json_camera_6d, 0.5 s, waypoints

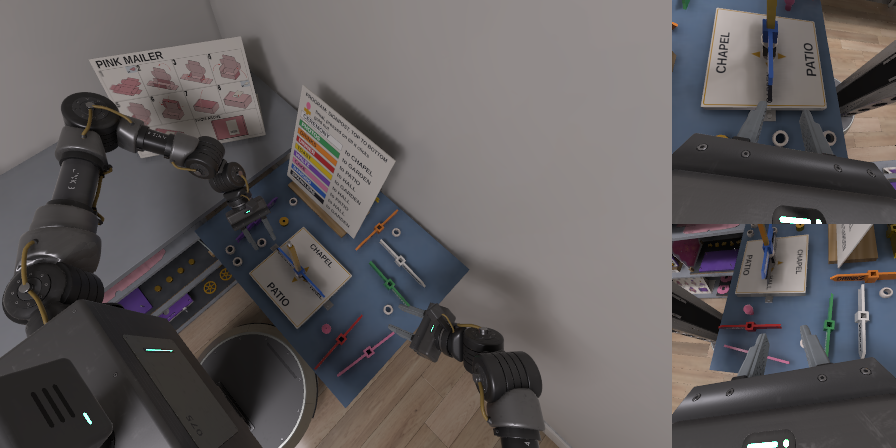R 154 230 778, -62 -7 78, 52 -79 33, 44. L -212 49 940, 37 83 43, -85 49 -22, 47. Base. Camera 961, 2 -38 -92
{"right": {"position": [0.154, 0.230, 0.778], "rotation": [-0.591, -0.612, -0.525, 0.518, -0.787, 0.335], "gripper": 0.044}, "left": {"position": [-0.212, 0.049, 0.940], "rotation": [0.387, 0.281, -0.878, -0.846, 0.488, -0.217], "gripper": 0.047}, "base": [0.000, 0.000, 0.000]}

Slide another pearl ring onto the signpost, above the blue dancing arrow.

{"right": {"position": [0.154, 0.230, 0.778], "rotation": [-0.591, -0.613, -0.525, 0.519, -0.787, 0.335], "gripper": 0.044}, "left": {"position": [-0.232, 0.037, 0.954], "rotation": [0.361, 0.299, -0.883, -0.872, 0.443, -0.207], "gripper": 0.047}, "base": [0.000, 0.000, 0.000]}
